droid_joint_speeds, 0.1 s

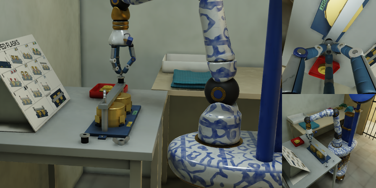R joints 19 6 -6 99 0 76 -23, 415 -160 153, -1 0 -100, 100 -3 -1, 14, tips 0 -14 146, 12 7 147, -14 8 147. Torso joints 361. Base. Camera 222 1305 420, 8 -97 -24, -100 -8 2

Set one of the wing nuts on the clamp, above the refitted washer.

[0.00, 0.00, 0.00, 0.04, 0.00, -0.05, 0.00, 1.00, 0.000, 0.000, 0.000, 0.000, 0.000, 0.000, 0.000, 0.000, 0.000, 0.000, 0.000, 0.000, 0.00]
